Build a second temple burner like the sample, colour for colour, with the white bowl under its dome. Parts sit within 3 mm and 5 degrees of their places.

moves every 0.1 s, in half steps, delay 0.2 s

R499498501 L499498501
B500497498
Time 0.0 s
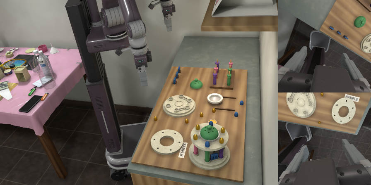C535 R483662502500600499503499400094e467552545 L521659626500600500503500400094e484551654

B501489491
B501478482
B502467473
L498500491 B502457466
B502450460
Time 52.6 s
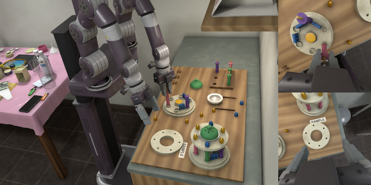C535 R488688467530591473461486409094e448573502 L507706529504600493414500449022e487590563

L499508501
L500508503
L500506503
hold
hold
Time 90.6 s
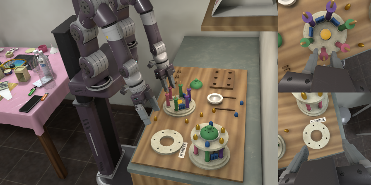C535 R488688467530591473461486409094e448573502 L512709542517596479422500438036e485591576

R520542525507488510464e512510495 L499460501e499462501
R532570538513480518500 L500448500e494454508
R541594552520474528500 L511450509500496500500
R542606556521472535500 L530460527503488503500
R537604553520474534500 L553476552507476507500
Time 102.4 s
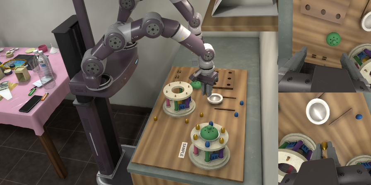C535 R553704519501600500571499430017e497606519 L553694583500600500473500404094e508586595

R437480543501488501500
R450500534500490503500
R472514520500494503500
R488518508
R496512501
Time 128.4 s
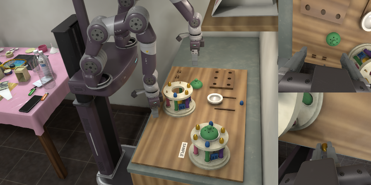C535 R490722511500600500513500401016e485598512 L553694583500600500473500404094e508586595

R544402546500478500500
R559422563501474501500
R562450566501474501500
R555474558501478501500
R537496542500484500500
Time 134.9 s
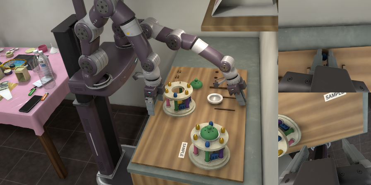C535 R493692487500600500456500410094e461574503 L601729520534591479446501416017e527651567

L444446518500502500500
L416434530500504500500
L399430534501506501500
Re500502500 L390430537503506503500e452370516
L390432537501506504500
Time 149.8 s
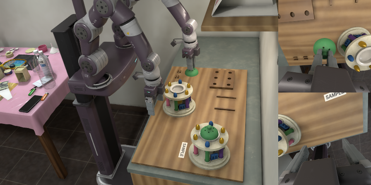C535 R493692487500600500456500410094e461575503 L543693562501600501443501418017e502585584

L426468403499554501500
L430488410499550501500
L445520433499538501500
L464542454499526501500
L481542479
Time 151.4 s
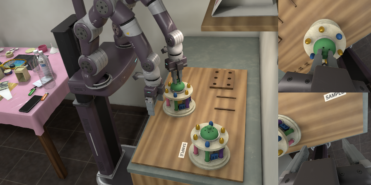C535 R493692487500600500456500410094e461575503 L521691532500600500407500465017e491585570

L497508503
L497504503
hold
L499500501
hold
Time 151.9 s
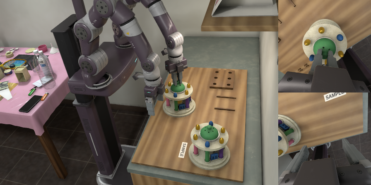C535 R493692487500600500456500410094e461575503 L521693532500600500407500464017e492586569

L500500503500500500513
hold
hold
hold
L497496503
L497486503
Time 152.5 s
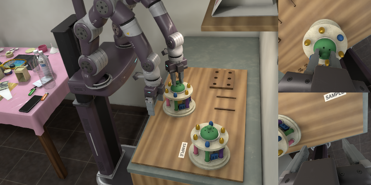C535 R493692487500600500456500410094e461575503 L521694532500600500407500464030e492586569

L498472504500498500500
L505460514500492500500
L512454535500484500500
L523462568500470500500
L532474595500456500540
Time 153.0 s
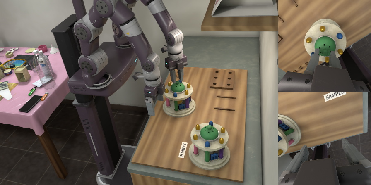C535 R493692487500600500456500410094e461575503 L521690532500600500407500463030e490583571

L538488611500446500540
L541498614501440499540
L538502611501440499524
L534504604503444500500
L530504586503454500500
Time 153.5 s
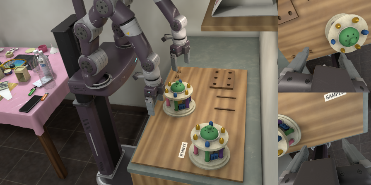C535 R493692487500600500456500410094e461575503 L530683556500600499430499429087e491577585

L522504569501464499500
L514502549501478499500
L508500530501486499500
L504500513
hold
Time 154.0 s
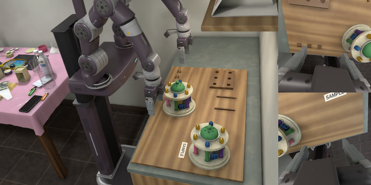C535 R493692487500600500456500410094e461575503 L537684576500600499460499408094e494576594

hold
hold
L497498503
hold
hold
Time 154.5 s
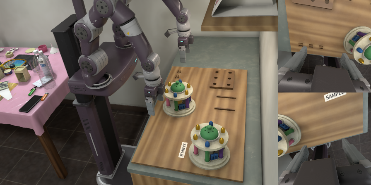C535 R493692487500600500456500410094e461575503 L538685578500600500463500407094e495577595

hold
hold
hold
hold
hold
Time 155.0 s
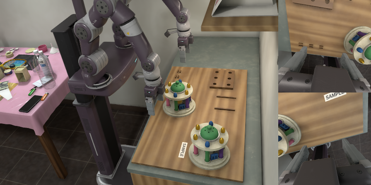C535 R493692487500600500456500410094e461575503 L538685578500600500463500407094e494577595

hold
hold
hold
hold
hold
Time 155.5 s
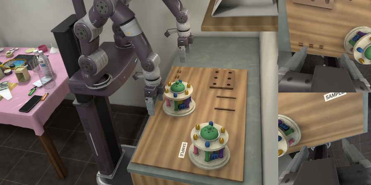C535 R493692487500600500456500410094e461575503 L538684578500600500463500407094e494576595

done
